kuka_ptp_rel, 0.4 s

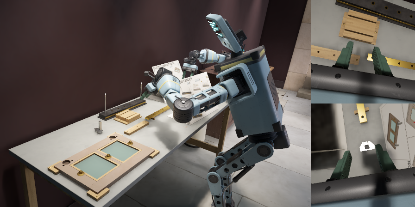R joints 113 61 -79 106 -74 76 -40, 500 -241 183, 4 45 -89, 100 -10 0, 50. L joints 82 59 -46 118 -126 82 43, 565 310 180, 60 -4 -80, -8 -100 -1, 40. Torso joints 394. Base. Camera -127 1575 707, 41 -84 -37, -88 -46 8

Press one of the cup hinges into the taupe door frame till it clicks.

R: PTP_REL {A1 -6.60, A2 -0.49, A3 -2.03, A4 -0.32, A5 -4.70, A6 -6.30, A7 -2.01}
